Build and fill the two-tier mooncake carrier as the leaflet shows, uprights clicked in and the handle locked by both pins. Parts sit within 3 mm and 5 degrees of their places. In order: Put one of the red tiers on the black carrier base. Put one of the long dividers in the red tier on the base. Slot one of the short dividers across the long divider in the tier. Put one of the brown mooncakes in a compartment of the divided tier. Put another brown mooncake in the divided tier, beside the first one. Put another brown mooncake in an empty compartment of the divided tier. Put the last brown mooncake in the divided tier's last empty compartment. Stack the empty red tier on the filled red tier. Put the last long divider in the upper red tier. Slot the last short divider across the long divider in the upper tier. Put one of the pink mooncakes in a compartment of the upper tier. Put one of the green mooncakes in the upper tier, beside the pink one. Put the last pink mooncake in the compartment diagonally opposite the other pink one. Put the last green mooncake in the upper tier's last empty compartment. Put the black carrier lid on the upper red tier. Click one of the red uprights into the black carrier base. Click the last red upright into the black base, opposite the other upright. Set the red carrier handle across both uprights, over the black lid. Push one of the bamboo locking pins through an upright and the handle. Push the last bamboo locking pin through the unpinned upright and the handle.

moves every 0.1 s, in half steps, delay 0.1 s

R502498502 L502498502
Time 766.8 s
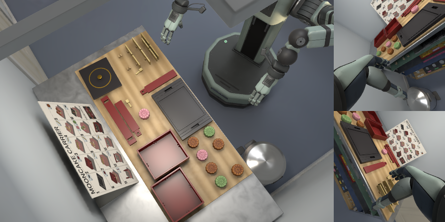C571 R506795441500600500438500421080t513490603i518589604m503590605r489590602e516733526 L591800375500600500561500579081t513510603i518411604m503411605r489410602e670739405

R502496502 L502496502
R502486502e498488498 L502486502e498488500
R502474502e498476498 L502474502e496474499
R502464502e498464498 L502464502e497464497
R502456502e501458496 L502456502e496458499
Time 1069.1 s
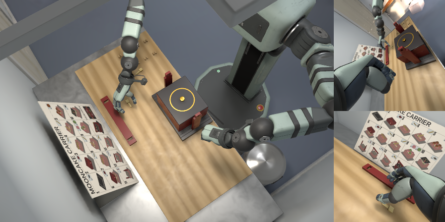C571 R455817364524592470420502440049t513508605i517570605m504570605r489571602e477743455 L538777323499600499587500450000t518463568i514460605m506463562r491466556e623720324

R469518466530504523500
R468520468528504521500
R470522471526504520500
R475520476524504520500
R489510487515504514500
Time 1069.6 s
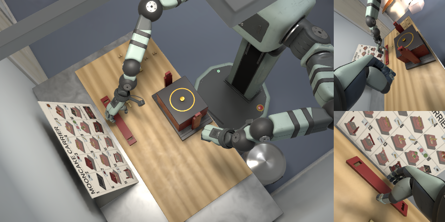C571 R446824356505600496418502443049t513508605i517570605m504570605r489571602e490746429 L538776323500600499587500450000t518463568i514460605m506463562r491466556e623719324

R498500498
hold
hold
hold
hold
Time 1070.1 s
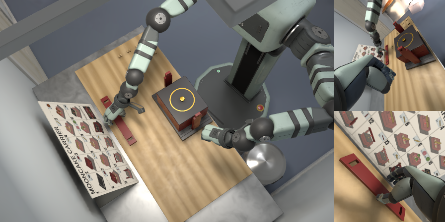C571 R444824355500600500417501444049t513508605i517570605m504570605r489571602e492746426 L538776323500600499587500450000t518463568i514460605m506463562r491466556e623719324

R501500504 L500500502
R501500506 L499500504
hold
hold
hold
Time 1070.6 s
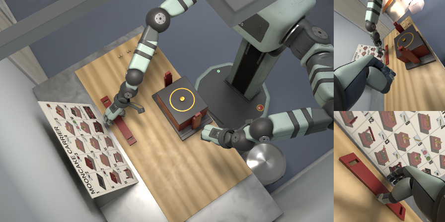C571 R444825355500600500417501444049t513508605i517570605m504570605r489571602e492746426 L537777323500600499587500450000t518463568i514460605m506463562r491466556e623719324

hold
R503512507
R503524507
R501528506
R501524504
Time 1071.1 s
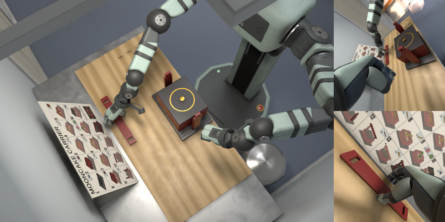C571 R444829355501600500417501445049t513508605i517570605m504570605r489571602e492749426 L537777323500600499587500450000t518463568i514460605m506463562r491466556e623719324

R503520505
R503512505
R503506505
hold
Rm500501500
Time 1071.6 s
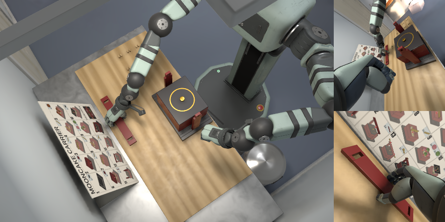C571 R444833355500600500417501444049t513508605i517570605m504570605r489571602e494752425 L537777323500600499587500450000t518463568i514460605m506463562r491466556e623719324

hold
Ri500498500m500498500r500498500
Rt500503500i500495500m500495500r500495500
hold
Rt500504500i500495500m500495500r500495500
Rt500504500i500495500m500495500r500495500
Rt500504500i500495500m500495500r500494500
Rt500504500i500495500m500495500r500494500
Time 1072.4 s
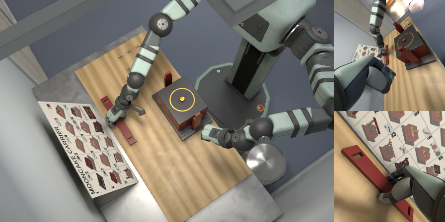C571 R444832355501600500417501444038t513512605i517563605m504563605r489564603e494752425 L538777323500600499587500450000t518463568i514460605m506463562r491466556e623719324

Rt500505500i500495500m500495500r500494500
Rt500505500i500495500m500495500r500494500
Rt500502499i501500500m499500500r500499499
Rt500509498i500497499m500499499r500498499
Rt501516497i500494498m500498499r500497499
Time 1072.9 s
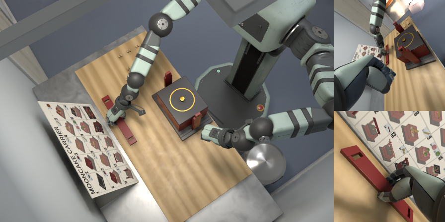C571 R444832355501600500417501444033t513513605i518559605m503559605r489558602e494752425 L537777323500600499587500450000t518463568i514460605m506463562r491466556e623719324

Rt501519496i500491498m500495498r500498499
Rr501497499
Rt500518496i500490497m500494498
Rr500498500
hold
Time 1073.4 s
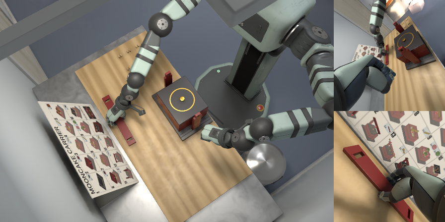C571 R444833355501600500417501444031t514515604i518559605m503559605r490558602e494752425 L537777323500600499587500450000t518463568i514460605m506463562r491466556e623719324

R501496504
R501488504
R505476505
R521462509500500498500i499490498r501497499
R543450512501500494500
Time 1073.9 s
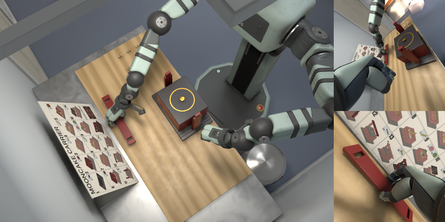C571 R446828355501600500417501444031t513515604i518559605m503559605r489558602e491748427 L537777323500600499587500451000t518463568i514460605m506463562r491466556e623719324

R561438514503500495500
R572432516503500495500e483448523 L501498504
R579430515503500495500e490452518
R580430516506500493500e498456510
R580432516506500493500
